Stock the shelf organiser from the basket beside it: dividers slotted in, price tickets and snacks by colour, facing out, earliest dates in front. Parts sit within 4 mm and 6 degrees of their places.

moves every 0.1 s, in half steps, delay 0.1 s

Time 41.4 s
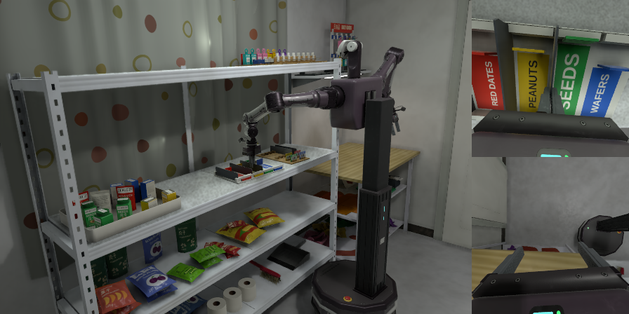C515 R768627853526595485440504420110e745496825 L514648752500600500576500565003e544546693

hold
hold
L501496497
hold
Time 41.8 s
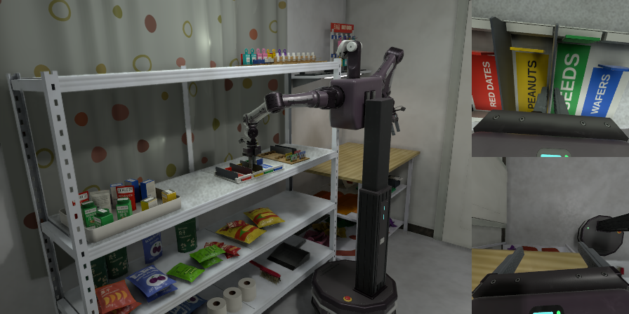C515 R768627853526595485440504420110e745496825 L514649752500600500576500565013e544546693

hold
hold
L501488497
L502472499e501488495
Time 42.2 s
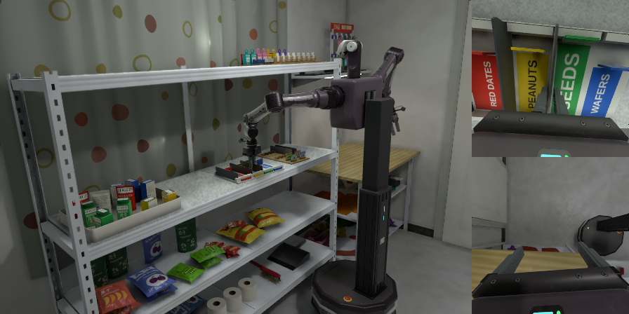C515 R768627853526595485440504420110e745496825 L514649752500600500576500565013e544546693

L502450499e504482491
L506434503502500499500
L519440526505500493500
L532456551509500488500
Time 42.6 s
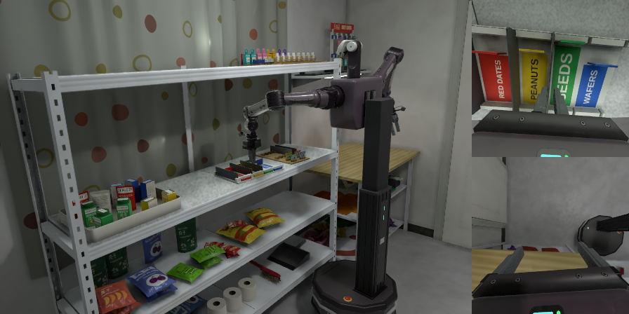C515 R768627853526595485440504420110e745496825 L515637753501600502576498565013e545544690

L544476572509500492500
L551492584505500501500
L553498587501498506500
L553500585500498507500e483486574
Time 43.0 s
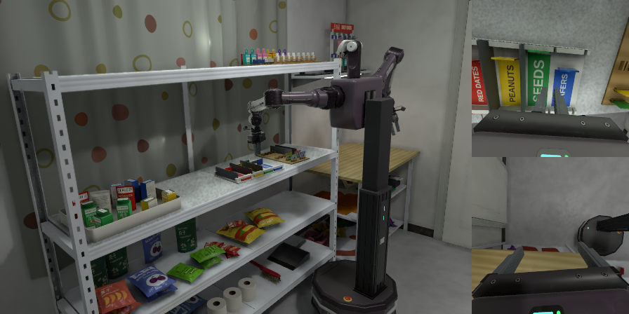C515 R768627853526595485440504420110e745496825 L525633770503600507576493565013e543542696

L552498586500500507500
L552498586
L553500585500498500500
L551500584
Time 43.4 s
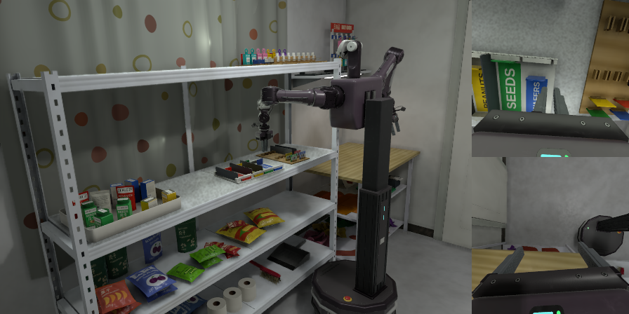C515 R768627853526595485440504420110e745496825 L536633790500600506575496566013e540540713

L552498586e505500589
L552498583e512494590
L552498586
L552498586502498499500
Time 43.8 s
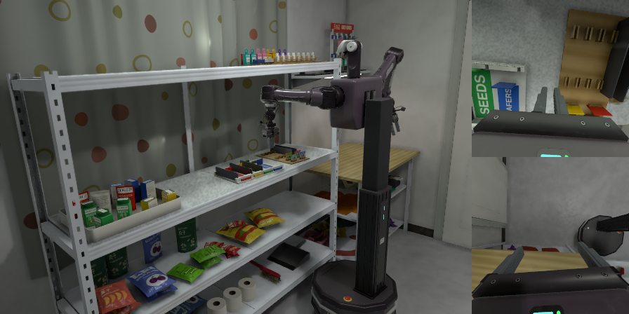C515 R768627854526595485440504420110e745496825 L548633809500600506575496566013e541540733

L552498586
L552500583
L551498584e548502592
L550500582500500500500
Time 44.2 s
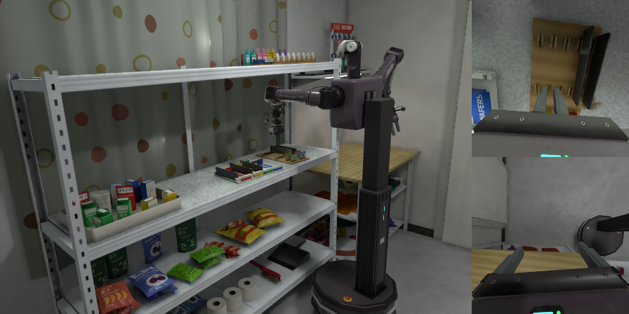C515 R768627854526595485440504420110e745496824 L560633829500600506574496567013e548542753

L545508574498500501500
L538518559494498501500
L522522534494498501500
L509522511494500501500
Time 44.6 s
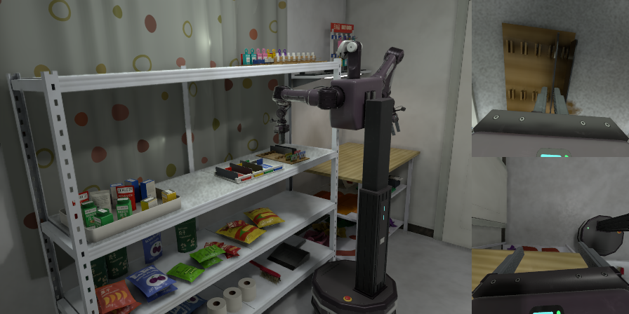C515 R768627854526595485440504420110e745496824 L569636845500600502574499568013e561544771

L499512498
L497502495
hold
hold
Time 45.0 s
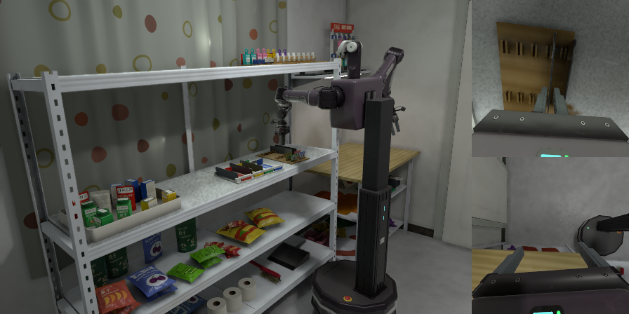C515 R768627853526595485440504420110e744496824 L569638846499600500574500568013e565546775

hold
hold
hold
hold
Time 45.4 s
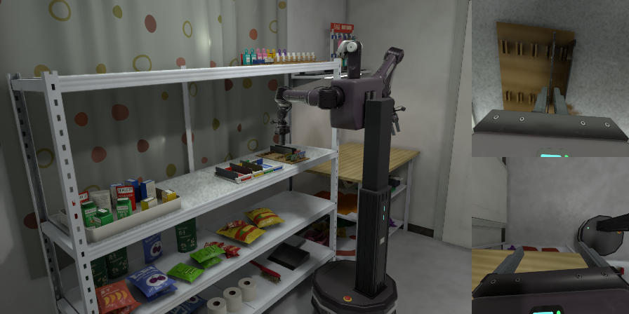C515 R768627854526595485440504420110e745496824 L569638846499600500574500568013e565546775

L499498494
L498498492
hold
hold
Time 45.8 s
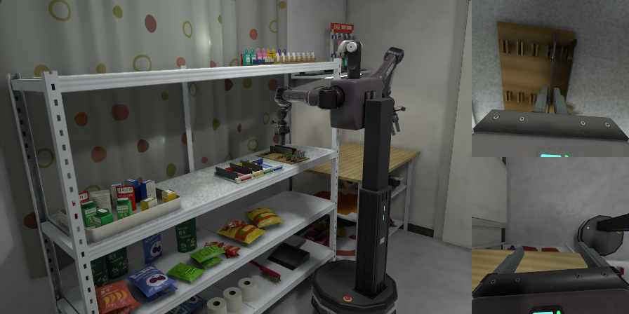C515 R768627853526595485440504420110e745496824 L569638845499600500574500568013e565546775

hold
L500508496
L498520497
L498534497499500498500
L501542497
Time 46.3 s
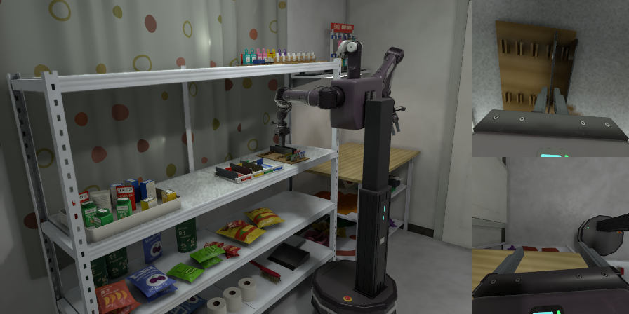C515 R768627854526595485440504420110e745496824 L569641846499600500574500568013e565547775

L501536497
L498524497
L500510496
hold
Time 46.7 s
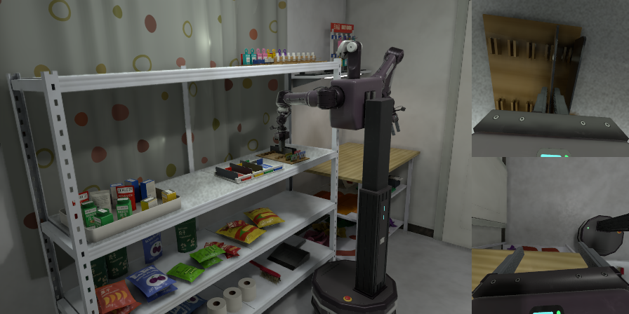C515 R768627854526595485440504420110e745496824 L569648846500600499574500568013e567552776

hold
L500498496
L500500496502498499487
hold
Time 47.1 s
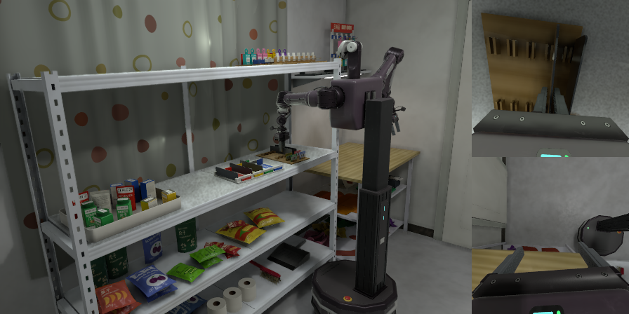C515 R768627853526595485440504420110e745496824 L569649846500600500574500568013e567552776

L501498497500500500500
hold
hold
hold
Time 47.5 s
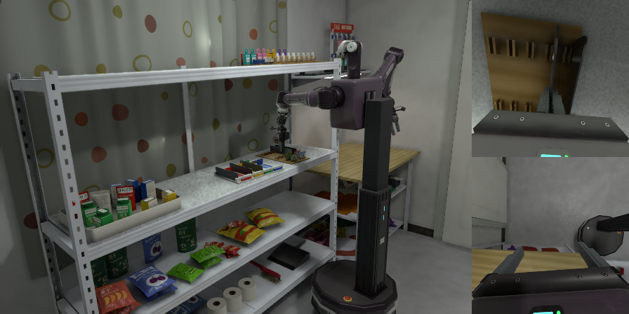C515 R768627853526595485440504420110e745496824 L569649846500600500573500568003e567552776

hold
hold
L500486496
L500472496
L500452496e500468500
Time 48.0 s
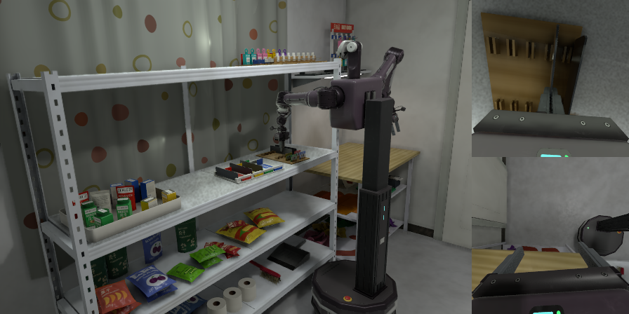C515 R768627854526595485440504420110e745496824 L569648846500600500573500568003e566552776

L499438491502500499500
L489436476509500499500
L481446455513500499500
L466466429511502498500
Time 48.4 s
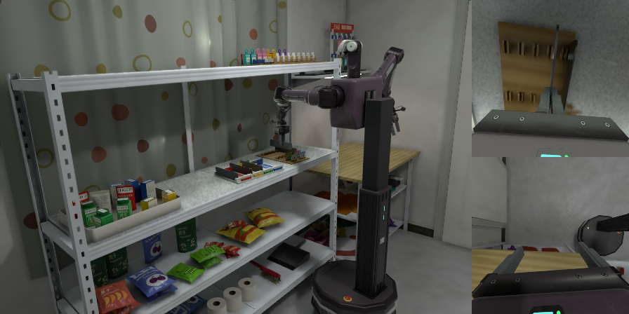C515 R768627854526595485440503420110e745496824 L568636844500600503573498568003e561544771

L458488411
L455498406e452494417
L455498406e462488418
L458498407
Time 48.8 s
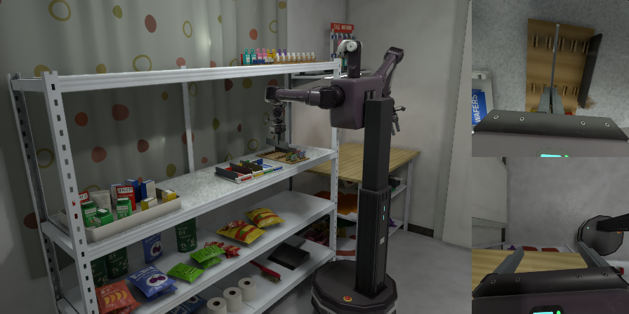C515 R768627853526595485440504420110e745495824 L559632827501600508574494567003e547541751

L459500406
L457498405500502500500
L453500402
L454500404499502498500e492496410
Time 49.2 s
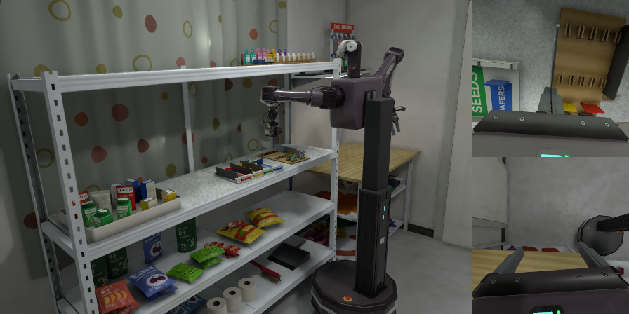C515 R768627854526595485440504420110e745496824 L550632806501600508574494567003e541541731

L455500406500502496500e499496415
L456498408500500493500
L458500407499500491500
L455500406499502494500
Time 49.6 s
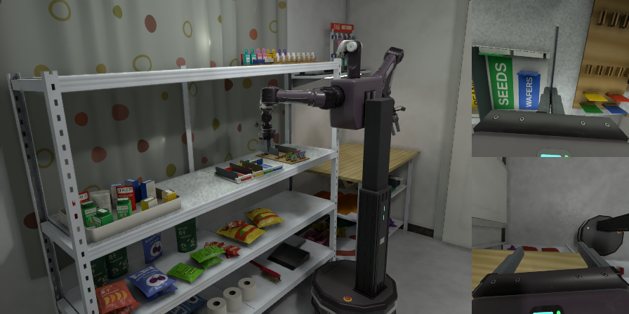C515 R768627853526595485440504420110e745496825 L539632786504600508575491566003e540541710

L457502409496502498500
L469518430491500505500
L479534455487500514500
L490534478491500512500
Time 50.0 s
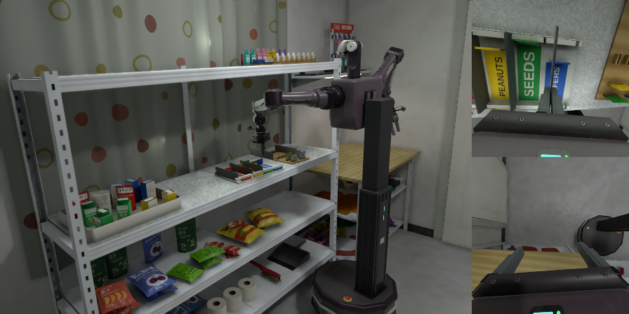C515 R768627853526595485440504420110e745496825 L530634767506600505575492566003e543543696

L498524497496500505500
L502512499
hold
L502498496501500502500
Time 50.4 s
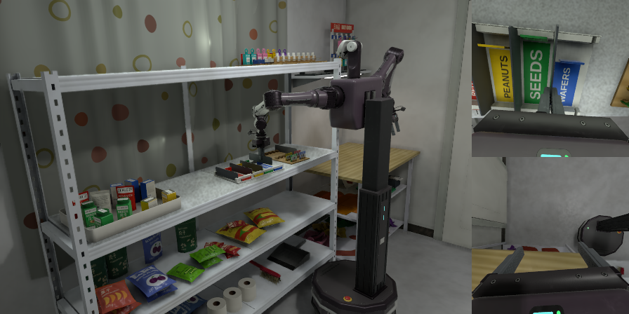C515 R768627854526595485440504420110e745496825 L529640765501600500575499566003e543544697

hold
hold
hold
hold
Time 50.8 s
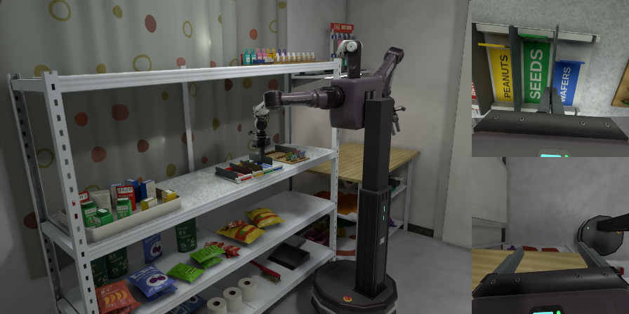C515 R768627853526595485440504420110e745496825 L529640764500600500575500566003e543544697

hold
L502500499
L503500501
hold
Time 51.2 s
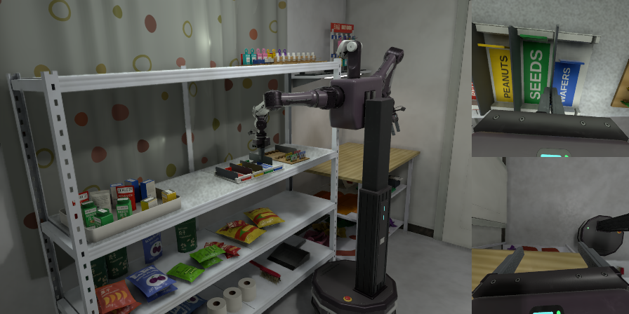C515 R768627853526595485440504420110e745496825 L529640765500600500575500566003e543544697

hold
hold
L499506498e498492513
L499514498497500499500e495496515
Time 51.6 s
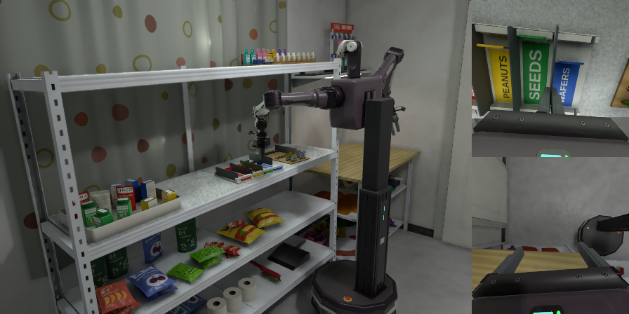C515 R768627853526595485440504420110e745496825 L529640765500600500575500566003e543544697

L501518497e496506514
L502522496500500500500e498506508
L501520497
L502520499
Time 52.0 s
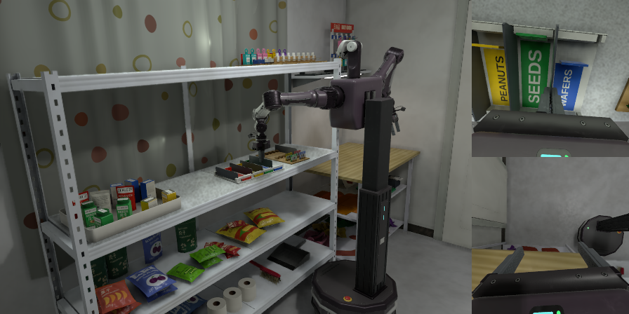C515 R768627853526595485440504420110e745496825 L529644765500600499575501566003e542544699

L503524498
L502522499
L502516499
hold
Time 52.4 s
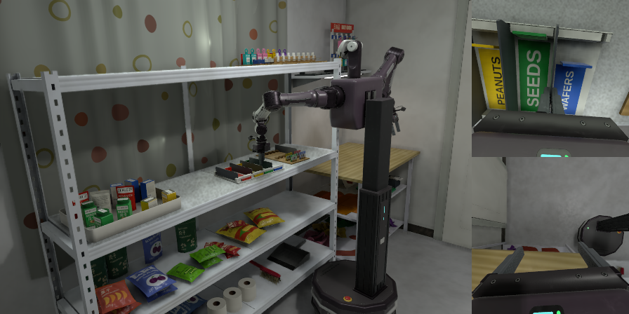C515 R768627853526595485440504420110e745496825 L529648765500600500575501566003e542545701

hold
L503504498499500498510
hold
hold
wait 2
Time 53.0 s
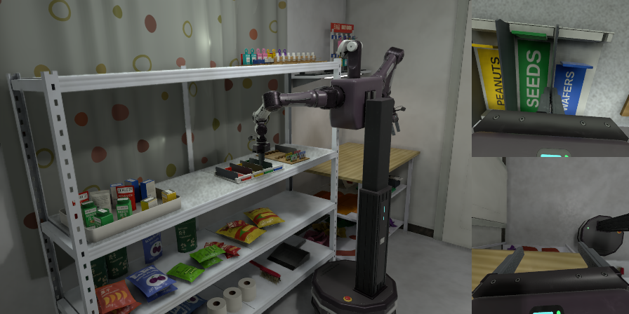C515 R768627853526595485440504420110e745496825 L529648765499600499575501566004e542546701

hold
hold
hold
hold
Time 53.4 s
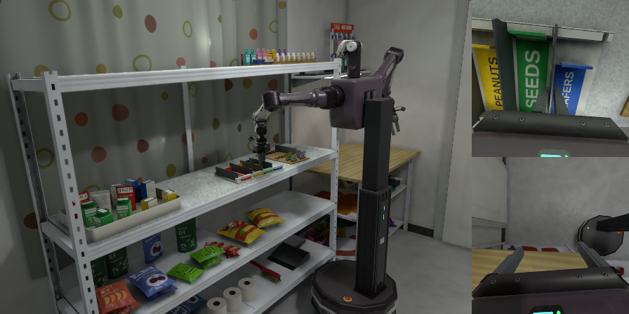C515 R768627853526595485440504420110e745496825 L529649765500600499575500566013e542546701

hold
L500500496
hold
hold
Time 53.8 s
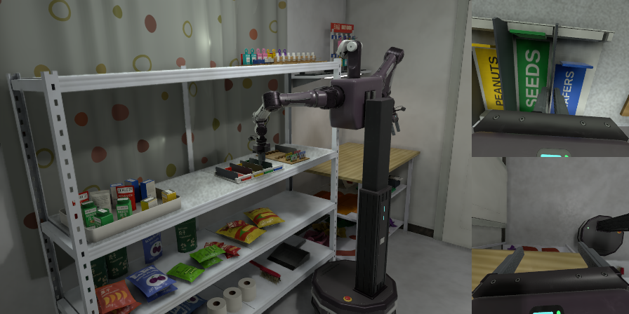C515 R768627853526595485440504420110e745496825 L529649765500600499575500566013e542546701

hold
L501486497
L501470497
L502450499
